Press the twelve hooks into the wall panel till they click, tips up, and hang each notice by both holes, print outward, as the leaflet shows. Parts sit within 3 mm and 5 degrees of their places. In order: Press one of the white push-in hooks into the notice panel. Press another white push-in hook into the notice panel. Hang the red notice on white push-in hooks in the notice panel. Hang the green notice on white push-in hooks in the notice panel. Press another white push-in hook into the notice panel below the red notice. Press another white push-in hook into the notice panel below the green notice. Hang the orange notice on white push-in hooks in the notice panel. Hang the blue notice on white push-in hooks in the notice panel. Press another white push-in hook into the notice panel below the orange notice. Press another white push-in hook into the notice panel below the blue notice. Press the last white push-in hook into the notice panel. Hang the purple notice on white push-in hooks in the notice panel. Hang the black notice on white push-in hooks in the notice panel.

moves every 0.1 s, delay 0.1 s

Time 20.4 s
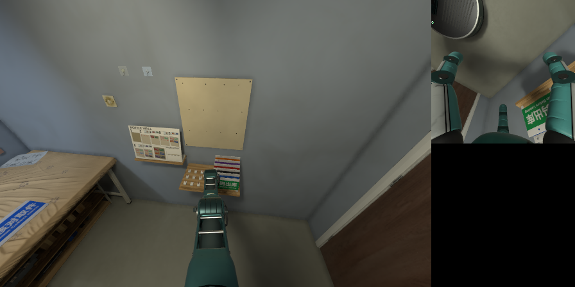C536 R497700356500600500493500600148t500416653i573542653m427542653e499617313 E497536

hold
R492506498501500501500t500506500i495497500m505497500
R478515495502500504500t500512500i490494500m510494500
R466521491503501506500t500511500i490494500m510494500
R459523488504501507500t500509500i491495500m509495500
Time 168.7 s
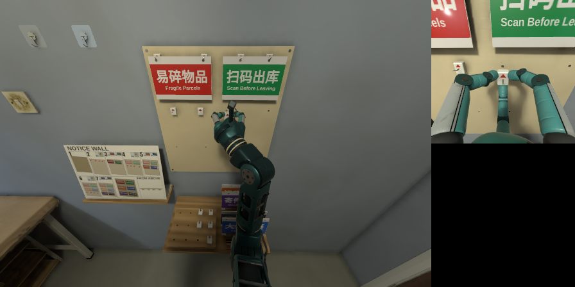C533 R513551373500496600586551502021t500481651i516509651m484509651e525625295 E586533

Ri475484482m524485484
R500500501i475484482m524485484
R500499507500501498500i475484482m524485484
R500498512499501497500i475484482m524485484
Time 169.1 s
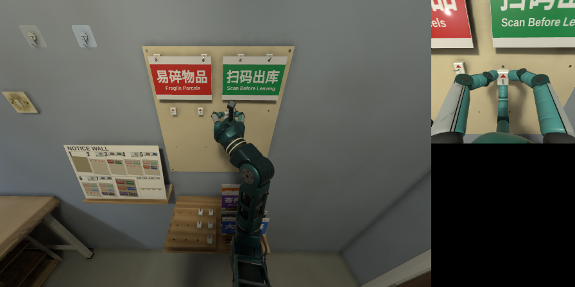C533 R513551373500496600587550502021t500481651i516509651m484509651e525625295 E586533

R500499513i475483482m524485484
R500499511i475483482m524485484
R500500508i475483482m524485484
R500500506i475483482m524484484
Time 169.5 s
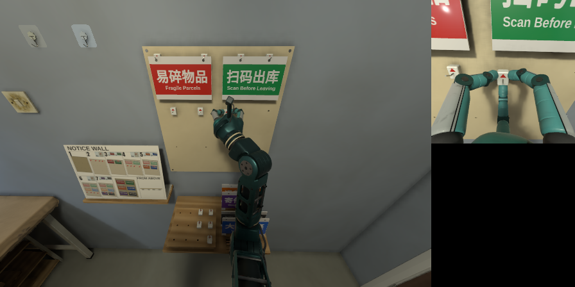C533 R512551379501497600588548501021t500481651i516509651m484509651e525622297 E586533

R500500506i475483482m524484484
R500500506i475483482m524484484
Ri475483482m524484484
Rt500521488i475483482m524484484
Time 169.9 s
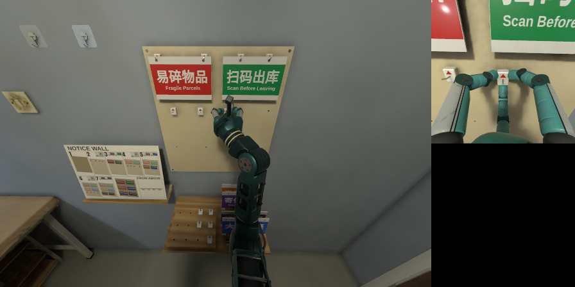C533 R513551381501497600588548501021t500481651i516509651m484509651e524622298 E586533

Ri475483482m524484484
Ri475483482m524484484
R500500501i475483482m524484484
R500500503i475483482m524484484
R500499506i475483482m524484484
R500499509i475483482m524484484
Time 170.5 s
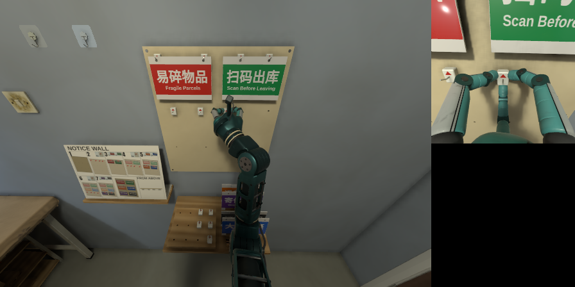C533 R512551382501497600588548501021t500481651i516509651m484509651e524621298 E586533

R500500510i475483482m524484484
R500500513t500524487i472481479m527482481
R501501515t500527484i469479475m531481477
R501501515t500529482i466480472m535480471
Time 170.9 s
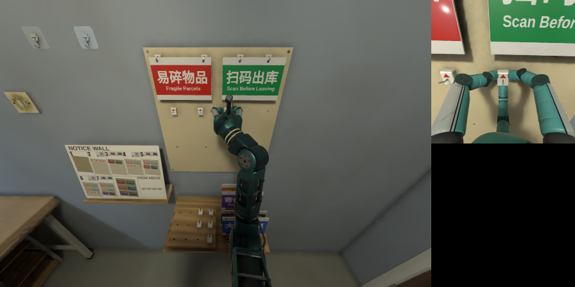C533 R512550385501497600588548501020t500482651i516509651m484509651e524621300 E586533

R500500513
R500500507m535480472
R500500501
R500500497
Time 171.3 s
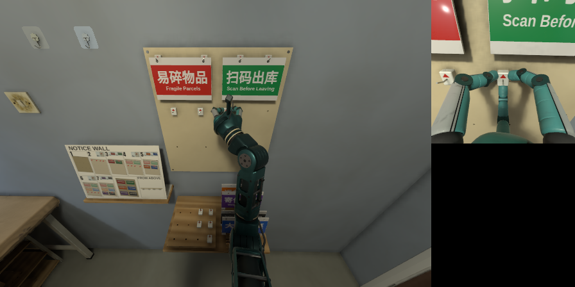C533 R512550385501497600588548501020t500482651i516509650m484509650e524621300 E586533

R500500494
R500500493t500527484i468481475m532481475
Ri467481474m533481474
Rt500529482i466480472m534480472
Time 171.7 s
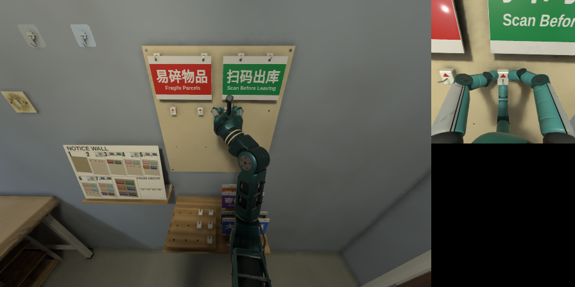C533 R513551382501497600588548500020t500482651i516509651m485509651e524621297 E586533

hold
Rt500523488i473484481m527484481
Rt500508497i490494495m510494495
Rt500499500i501500500m499500500
hold
Rt500499499i501500499m499501499
Rt500498499i501500499m498501499
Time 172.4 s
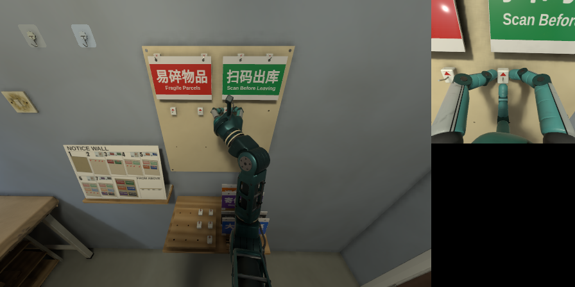C533 R512551382501497600588548501024t500479652i518510652m483510651e524621298 E586533

Rt500496500i503502500m497502500
Rm496502500
Rt500497501i504502501m496503501
Rt500498501m496502501
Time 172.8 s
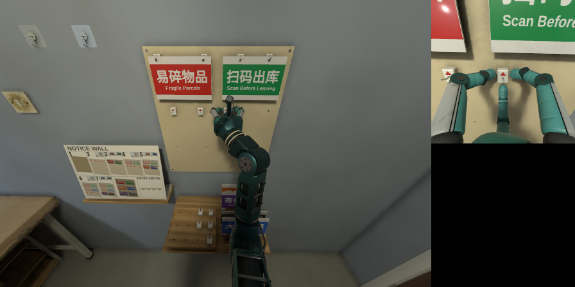C533 R513551381501497600588548501031t500476651i520512651m480511651e524621298 E586533

R500499497t500498501i502501501
R500499485i502501501m498501501
R500503474499500500500
R499518477493499500500t500499500
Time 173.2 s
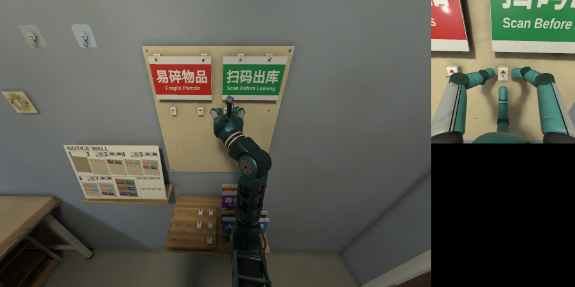C533 R512551377501497600588548501036t500474652i523513652m477513652e525622297 E586533

R498532487487498501500
R497534498486498501500
R496529506487499501500
R495526509489500501500
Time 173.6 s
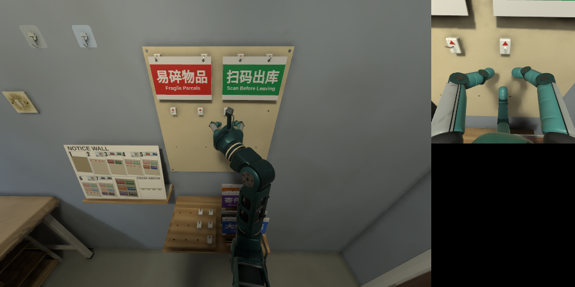C533 R512562372499512599587549495037t500473652i523514653m477513652e525626294 E586533

R495525508490500501500
R494525505489499500500
R494525503489499500500
R494525502490500501500
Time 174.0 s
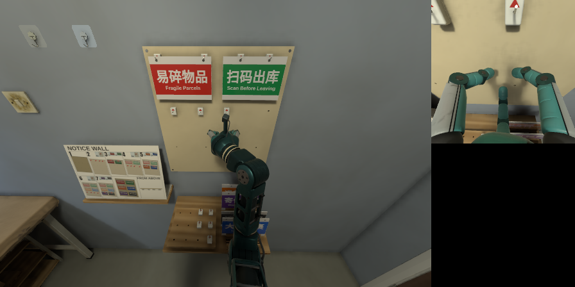C533 R509575376498530595587548487038t500473652i523514653m477513652e523627293 E586533

R493525502490500501500
R493525501490500500500
R493526500490499500500
R493526499490499501500
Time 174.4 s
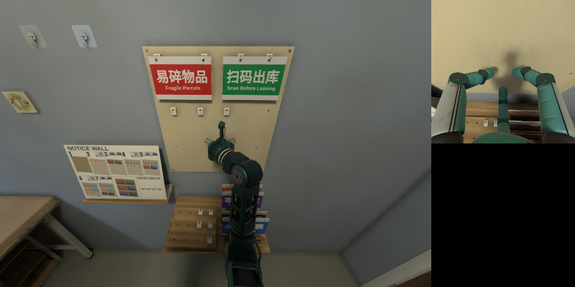C533 R506587376497544590587546480038t500473652i523514653m477513652e521629292 E586533

R493526499490500501500
R493525499490500500500
R492525499490500500500
R492525499490500500500
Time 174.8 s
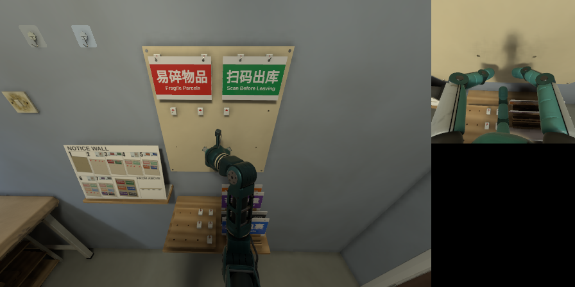C533 R503598376497557582587543474038t500473652i523514653m477513652e519630291 E586533

R493526498489500500500
R493525496489500500500
R492524495490500500500
R492524494490500500500
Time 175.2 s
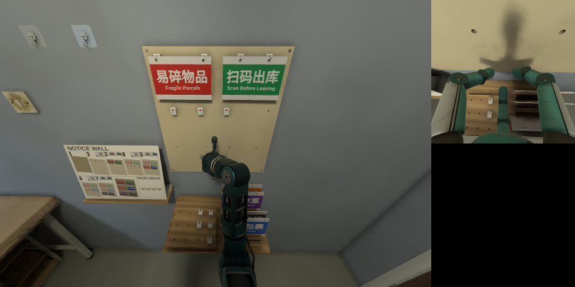C533 R500610374497569572587538467038t500473652i523514653m477513652e517631290 E586533

R492525494489499500500
R492524493489500500500
R492524491490500500500
R492524490490500500500
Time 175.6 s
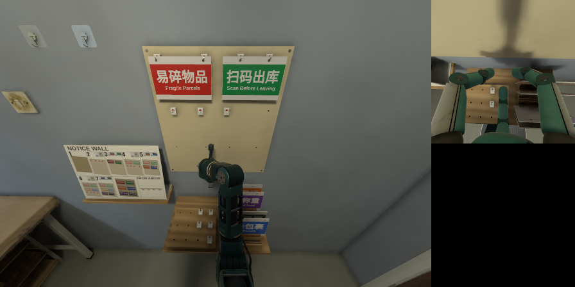C533 R496621371497580560587532462038t500473652i523514653m477513652e515632289 E586533

R492523490490500500500
R492522489490500500500
R493522488490500500500
R493522488490500500500
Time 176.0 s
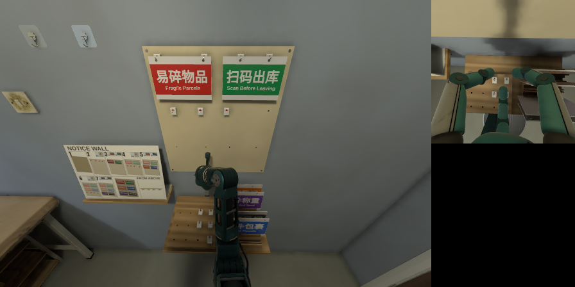C533 R493632366497588547587526458038t500473652i523514653m477513652e513634287 E586533

R492523488490500500500
R492522487490501499500
R492522487490501499500
R492522487490500500500
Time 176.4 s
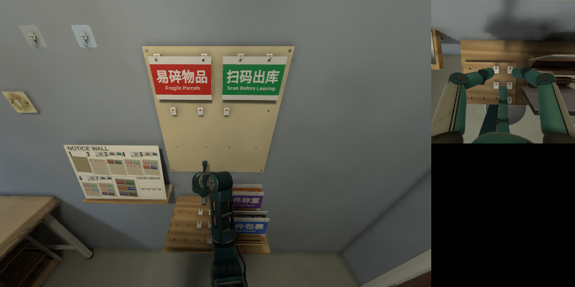C533 R489642360498594534587518453038t500473652i523514653m477513652e511636285 E586533

R492523485489500500500
R490531481486500499500
R488540477484500499500
R488543477485501499500
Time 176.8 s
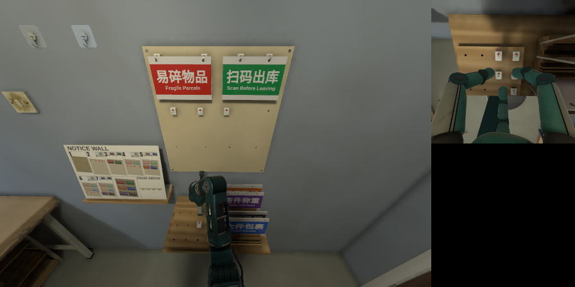C533 R485655352499599515587508451038t500473652i523514653m477513652e509638282 E586533

R490541481488501499500
R495534489493500500500
R499525497
R501514500500500500500
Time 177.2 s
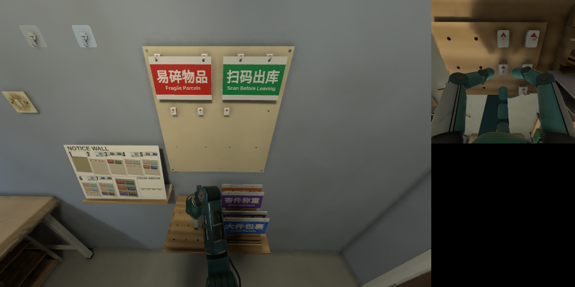C533 R482671345500600500587500450038t500473652i523514653m477513652e508641277 E586533

hold
hold
hold
hold
R500506501
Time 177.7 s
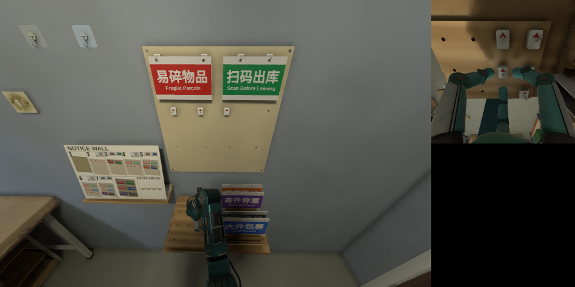C533 R482673345501600500586499450038t500473652i523514653m477513652e508642276 E586533

R500512502500500501500
R500512501
R500509500
R500506499
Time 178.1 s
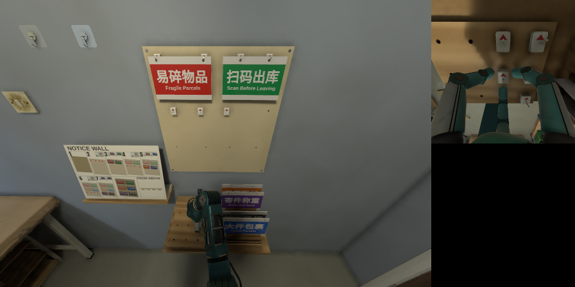C533 R482678345500600500586500450038t500473652i523514653m477513652e508642275 E586533

hold
R500500500
Rt500503500i497498500m502499500
Rt500505500i495497500m504498500
hold
